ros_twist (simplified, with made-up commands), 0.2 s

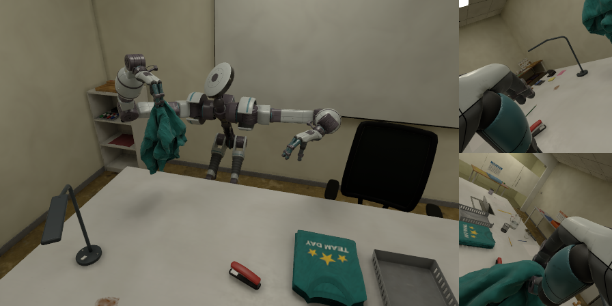R 746 -129 604, 23 28 -93, 57 74 37, 1, tips 23 50 151, 29 72 154, 6 72 155. L 638 537 357, 33 -33 -88, -72 51 -46, 119, tips 22 14 152, 30 -130 154, 6 -130 154. Base. Camera 1900 529 1051, -85 -22 -49, -26 97 1

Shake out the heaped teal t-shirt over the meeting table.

right_twist: {linear: {x: 0.008, y: 0.078, z: 0.217}, angular: {x: 0.20, y: -0.14, z: -0.09}}
right_gripper: {position: 0.000}
right_thumb: {thumb_x: 0.000, thumb_y: 0.000, thumb_z: 0.000}
right_index: {index_x: 0.000, index_y: 0.000, index_z: 0.000}
right_middle: {middle_x: -0.003, middle_y: -0.006, middle_z: -0.002}
left_twist: {linear: {x: -0.041, y: -0.068, z: -0.019}, angular: {x: -0.14, y: -0.23, z: -0.46}}
left_gripper: {position: 0.119}
left_thumb: {thumb_x: 0.000, thumb_y: 0.000, thumb_z: 0.000}
left_index: {index_x: 0.000, index_y: 0.000, index_z: 0.000}
left_middle: {middle_x: 0.000, middle_y: 0.000, middle_z: 0.000}
cmd_vel: {linear: {x: 0.000, y: 0.000}, angular: {z: 0.00}}
